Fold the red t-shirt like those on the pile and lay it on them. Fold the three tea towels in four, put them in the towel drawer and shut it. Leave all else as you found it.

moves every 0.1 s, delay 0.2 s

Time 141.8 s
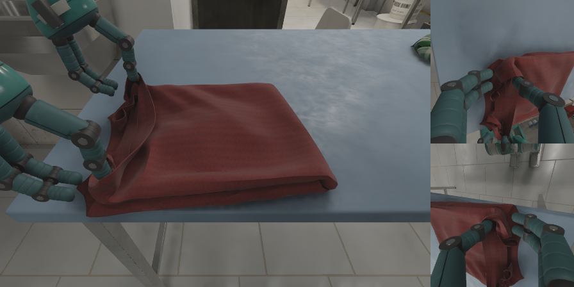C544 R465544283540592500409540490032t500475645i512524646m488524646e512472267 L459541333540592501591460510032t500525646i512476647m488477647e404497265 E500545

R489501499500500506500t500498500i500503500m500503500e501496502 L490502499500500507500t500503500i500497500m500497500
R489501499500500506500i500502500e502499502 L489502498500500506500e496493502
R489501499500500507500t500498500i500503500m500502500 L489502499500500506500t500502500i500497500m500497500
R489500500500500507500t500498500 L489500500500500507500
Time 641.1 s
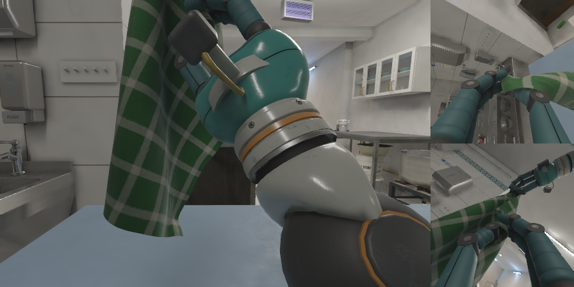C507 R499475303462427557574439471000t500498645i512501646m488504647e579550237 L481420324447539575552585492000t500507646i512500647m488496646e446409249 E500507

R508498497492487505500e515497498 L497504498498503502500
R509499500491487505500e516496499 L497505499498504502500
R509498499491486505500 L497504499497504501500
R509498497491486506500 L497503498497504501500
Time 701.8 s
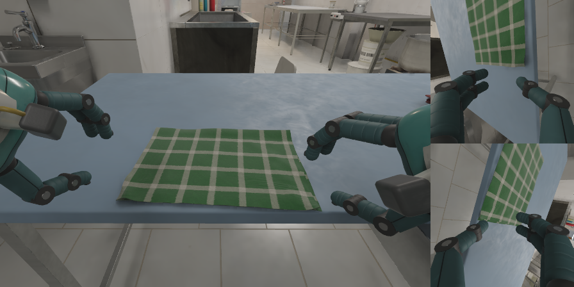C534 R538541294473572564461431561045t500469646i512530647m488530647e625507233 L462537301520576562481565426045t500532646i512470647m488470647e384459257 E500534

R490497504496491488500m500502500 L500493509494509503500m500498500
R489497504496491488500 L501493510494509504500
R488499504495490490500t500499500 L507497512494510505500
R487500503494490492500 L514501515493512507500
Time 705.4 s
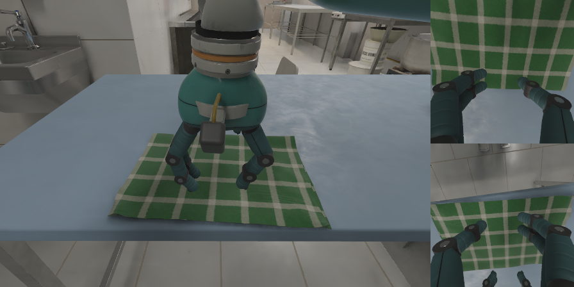C534 R504547299497600505400497507050t500466646i512532647m488533647e578493275 L505547337501600498400501506049t500534646i512467647m488467647e460469280 E500534

hold
hold
hold
hold
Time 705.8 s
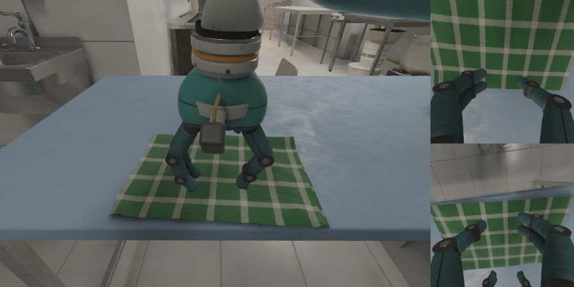C534 R504547299497600505400497507050t500466646i512532647m488533647e578493276 L505546337501600498400502506049t500534646i512467647m488467647e460469281 E500534

hold
hold
R500502501 L501502501
R500504501501500500500 L503503501501500500500
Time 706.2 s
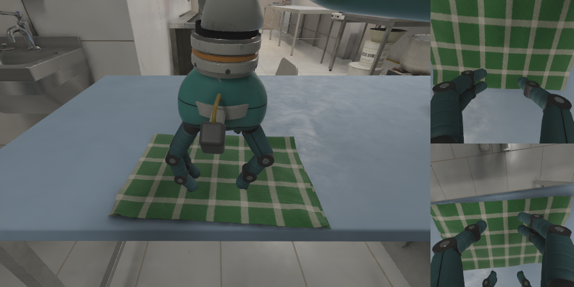C534 R504547299497600505400497507050t500466646i512532647m488533647e578493276 L505546337501600498400501506049t500534646i512467647m488467647e460469281 E500534

R501508500 L503507500
R501510499 L503511499
R500511500 L503513499
R500510500 L503511500
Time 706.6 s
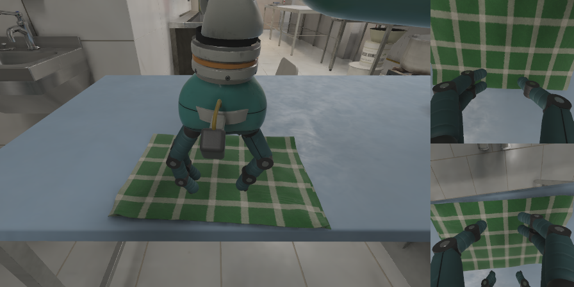C534 R504549299497600506400497507050t500466646i512532647m488533647e578494276 L506548337501600499400501506049t500534646i512467647m488467647e461470281 E500534

R501506500 L502506500
L501502500
R500500500
hold
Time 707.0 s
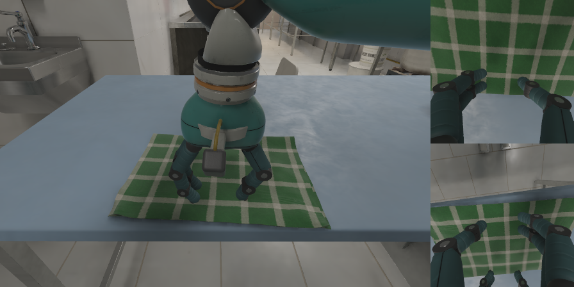C534 R504553299497600506400497507050t500466646i512532647m488533647e578496275 L507552337501600499400501506049t500534646i512467647m488467647e464473280 E500534

hold
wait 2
R500499500 L500501501
hold
hold
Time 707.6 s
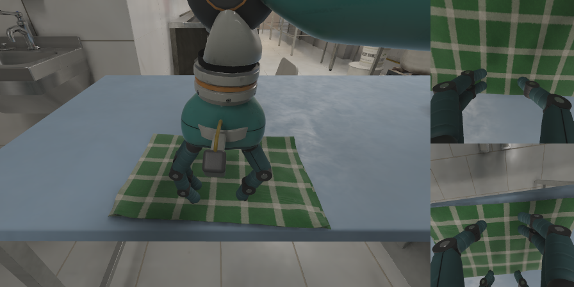C534 R504553299497600506400497507050t500466646i512532647m488533647e578496275 L507552337501600499400501506049t500534646i512467647m488467647e464474280 E500534

hold
R500504500 L500503501
R500508500 L499507501
R499510500 L500510501
R499509500 L500509502
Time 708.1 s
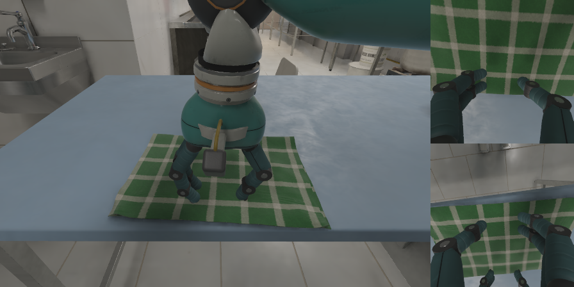C534 R504553299497600506400497507050t500466646i512532647m488533647e578496275 L507553338501600499400501506049t500534646i512467647m488467647e465475279 E500534

R500509500 L499509501
R500509500 L499509501
hold
L500502500
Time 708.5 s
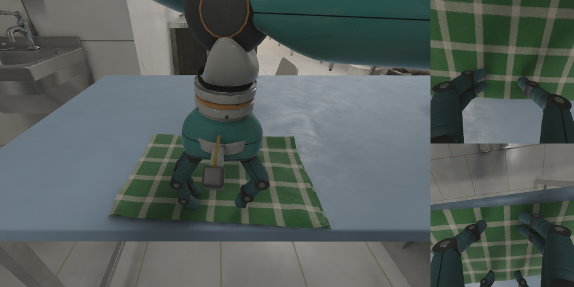C534 R504557299497600506400497507050t500466646i512532647m488533647e577498274 L507557338501600499400501506049t500534646i512467647m488467647e467478278 E500534

R500501500 L500502500
hold
hold
Ri500501500 Lt500501500i500499500
Rt500505500i500495500m500495500 Lt500495500i500505500m500505500
